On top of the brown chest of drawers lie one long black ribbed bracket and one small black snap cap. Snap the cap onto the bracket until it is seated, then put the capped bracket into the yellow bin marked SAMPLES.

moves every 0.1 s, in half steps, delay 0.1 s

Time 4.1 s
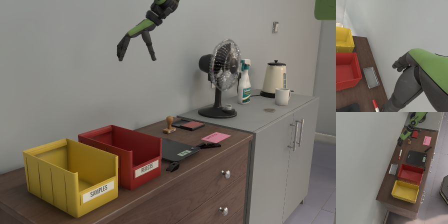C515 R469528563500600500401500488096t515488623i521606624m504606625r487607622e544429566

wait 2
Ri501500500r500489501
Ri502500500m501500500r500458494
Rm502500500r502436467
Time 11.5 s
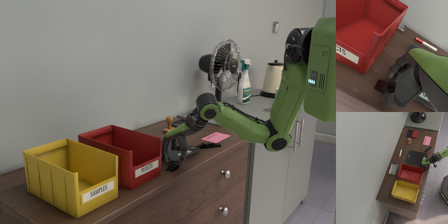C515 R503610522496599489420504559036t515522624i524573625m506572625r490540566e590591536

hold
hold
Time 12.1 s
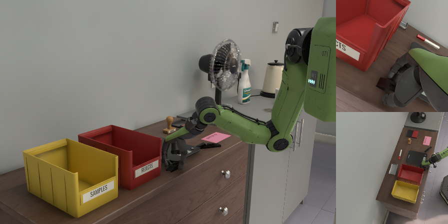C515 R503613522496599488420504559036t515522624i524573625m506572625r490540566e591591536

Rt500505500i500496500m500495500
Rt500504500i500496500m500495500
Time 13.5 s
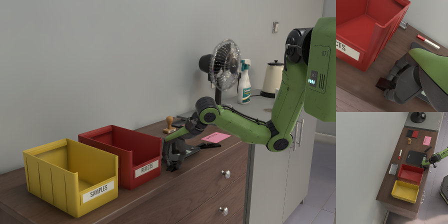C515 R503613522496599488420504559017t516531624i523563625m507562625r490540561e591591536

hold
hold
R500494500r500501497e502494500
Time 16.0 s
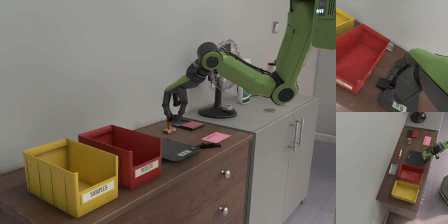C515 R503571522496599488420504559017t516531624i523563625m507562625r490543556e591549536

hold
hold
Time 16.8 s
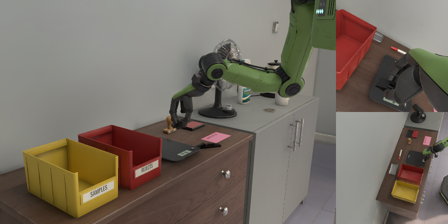C515 R510581535494599490429503570017t516531624i523563625m507562625r490543556e599545545

R547558582502526500500
R548556584502526500500
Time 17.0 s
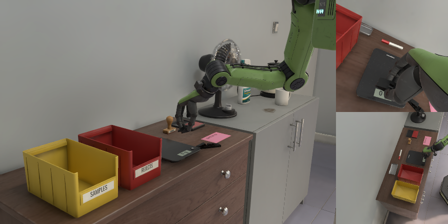C515 R515587543493599491435502576017t516531624i523563625m507562625r490543556e604541552

R548554586502526502500
R548552586500526502500
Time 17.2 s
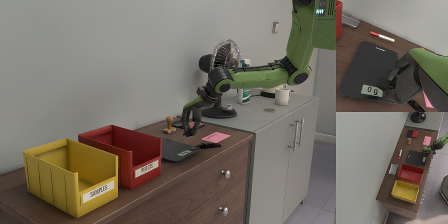C515 R520593552493599493443502582017t516531624i523563625m507562625r490543556e608536557

R549548582500524502500
R546542576502522502500i499489497m499487495
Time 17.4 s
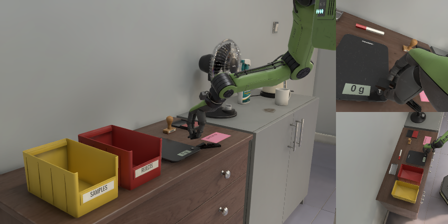C515 R525599561491599493451501587017t516531624i523563625m507562625r490543556e611532561

R539534561502518500500
R528524545502514500500
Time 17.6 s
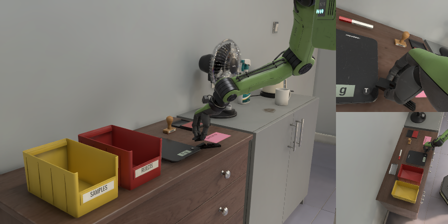C515 R530603569491599495457501590017t516531624i523563625m507562625r490543556e613529564

R515512523
hold
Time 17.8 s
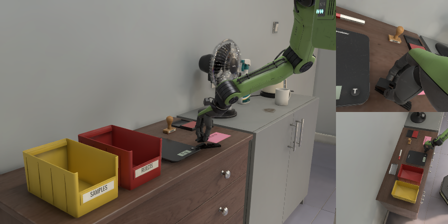C515 R532605573490599495461501592017t516531624i524563625m507562626r490543556e614527566

hold
hold
hold
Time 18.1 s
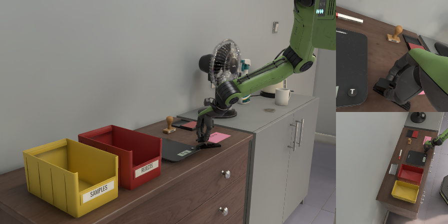C515 R532605573490599495461501592017t516531624i524563625m507562626r490543556e614527566

R496494501499500504500
R494488501499500506500
R498490500499500504500
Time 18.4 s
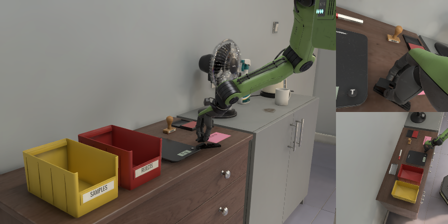C515 R532605573489599495461500592017t516531624i524563625m507562626r490543556e614526566

R500496500
hold
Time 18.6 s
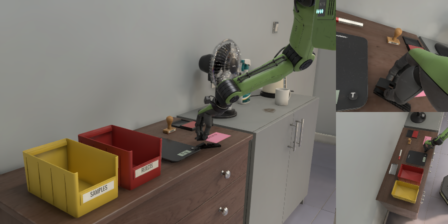C515 R532604573488599495461500592017t516531624i524563625m507562626r490543556e614525567

hold
Rt503523492m498487494
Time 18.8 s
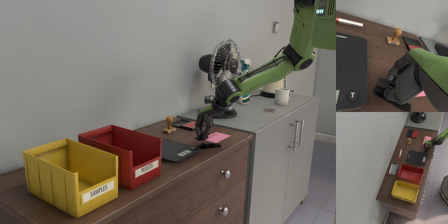C515 R532604573487599495461500592017t516531624i524563625m507562626r490543556e614525568

R500510500e500508500
R500522500e500522500
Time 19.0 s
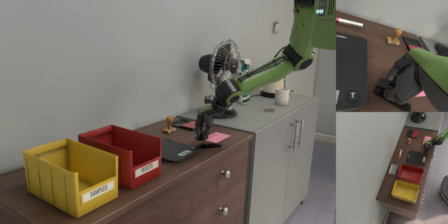C515 R532604573487599495461500592017t516531624i524563625m506562625r490543556e614525568

R502530498e500530500
R500524498i499489496m501489495e500526502
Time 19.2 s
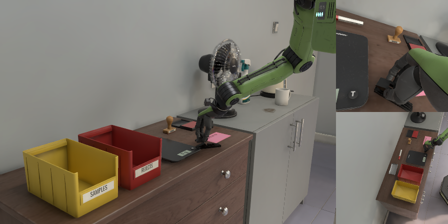C515 R532607573487599495461500592017t516531624i524563625m505562625r490543556e614527567

hold
R500502500
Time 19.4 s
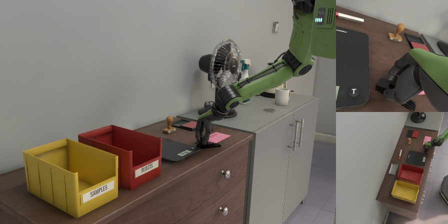C515 R532609573487599495461500592017t516531624i524563625m506562625r490543556e614530567

hold
hold
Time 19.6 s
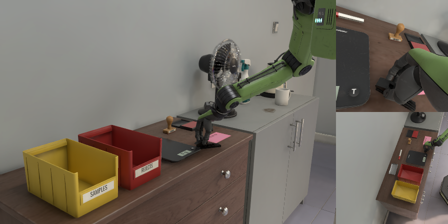C515 R532609573487599495461500592017t516531624i524563625m507562625r490543556e614530567

hold
R500506500e500506502
R500516500e500516502
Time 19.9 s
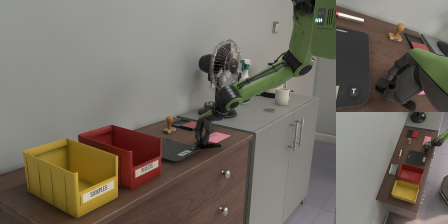C515 R532609573487599495461500592017t516531624i524563625m507562625r490543556e614531567

R500526500e500526502
R500524500e500524500
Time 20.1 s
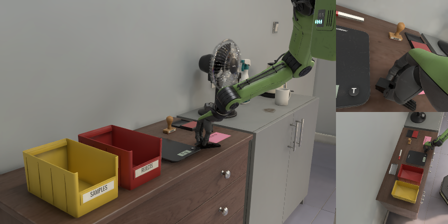C515 R532610573487599495461500592017t516531624i524563625m507562625r490543556e614532567

hold
R500514502
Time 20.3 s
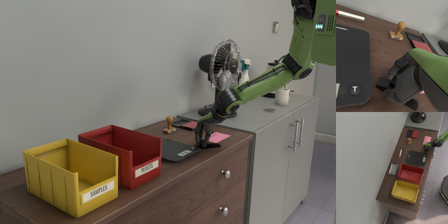C515 R532612573487599495461499592016t517532624i524563625m507562625r490543556e614534568

hold
hold
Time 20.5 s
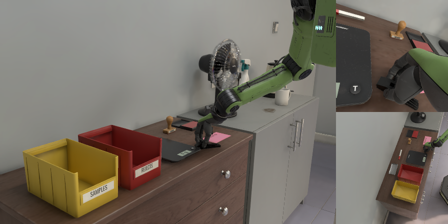C515 R532612573487599495461499592016t517532624i524563625m507562625r490543556e614534568

R500510502
R500498502e501492496
R501480504e501474496
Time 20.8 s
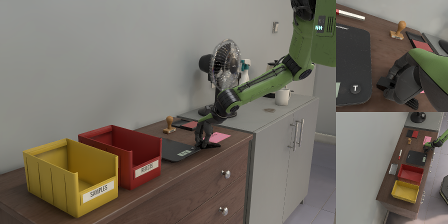C515 R532612573487599495461499592016t517532624i524563625m507562625r490543556e614534568

R501464504e500460498
R500454500e500456500
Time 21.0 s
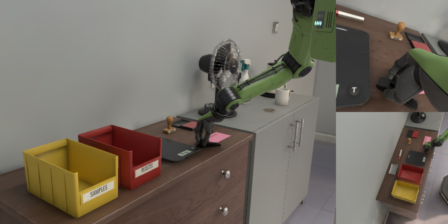C515 R532609574487599495461500592017t517531624i524563625m507562625r490543556e614532568

R502462498e500464500
R500480498e500480500
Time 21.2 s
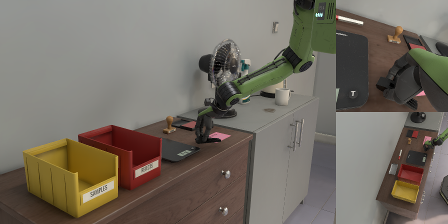C515 R532605573487599495461500592017t517531624i524563625m507562625r490543556e614527568

R498496500
hold
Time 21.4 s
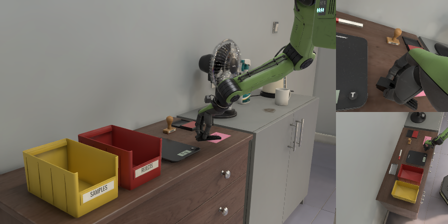C515 R532603573487599495461500592017t517531624i524563625m507562625r490543556e614525567

hold
hold
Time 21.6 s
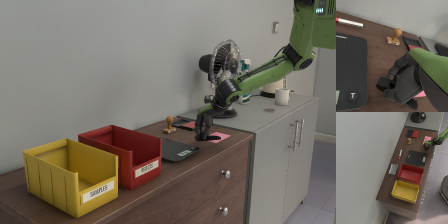C515 R531603573487599495461500592017t517531624i524563625m507562625r490543556e614525567

R484492491502496500500
R463484481502490500500
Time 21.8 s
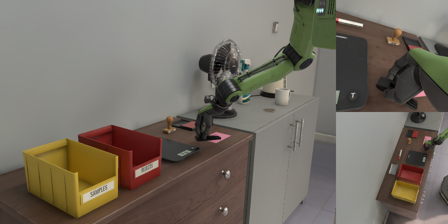C515 R531603573488599495460500592017t517531624i524563625m507562625r490543556e613525567

R440476467504484497500
R425470460505480497500
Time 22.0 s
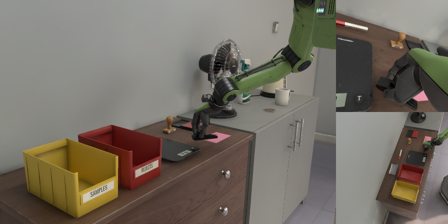C515 R527601571488599495457499590017t517531624i524563625m507562625r490543556e612526566

R413464454505478497500
R409462453505476497500
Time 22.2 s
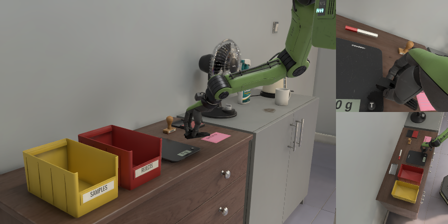C515 R518598567489599497450498587017t517531624i524563625m507562625r490543556e608530563

R406460452505476495500
R409458453505476495500
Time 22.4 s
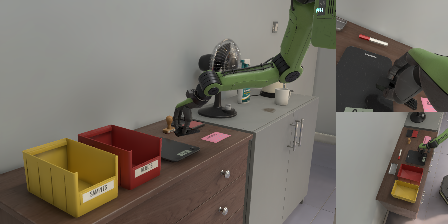C515 R509594562491600498443497582017t517531624i524563625m507562625r490543556e602535559

R408456451505474495500
R411456453505474495500
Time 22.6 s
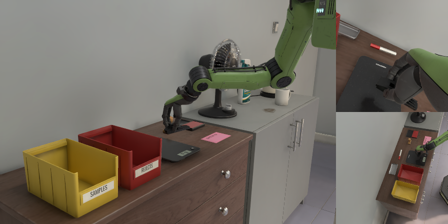C515 R499590557493600499436497577017t517531624i524563625m507562625r490543556e594539554

R411454453503474495500
R411454453503474495500
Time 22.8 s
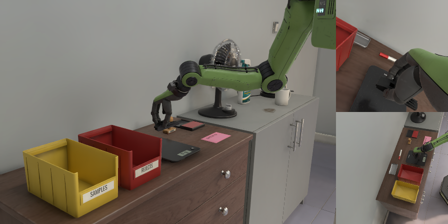C515 R490585552496600500429497570017t517531624i524563625m507562625r490543556e585542549

R410454449503474493500
R412458449503472493500
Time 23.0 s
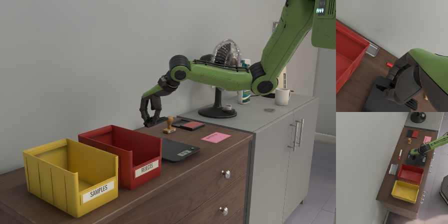C515 R480580547498600501423498563017t517531624i524563625m507562625r490543556e576543543

R409464445501472494500
R410474441501470494500
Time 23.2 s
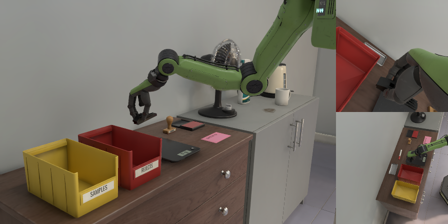C515 R471576542500600502416499555017t517531624i524563625m507562625r490543556e567542537

R413484434499470494500
R416494429497470495500
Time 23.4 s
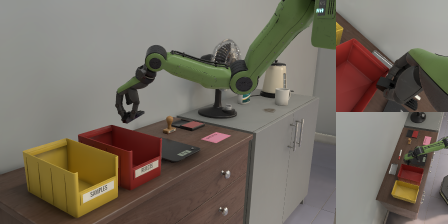C515 R462574535503600502411502546017t517531624i524563625m507562625r490543556e557540531

R426500419496470493500
R435502411496470493500
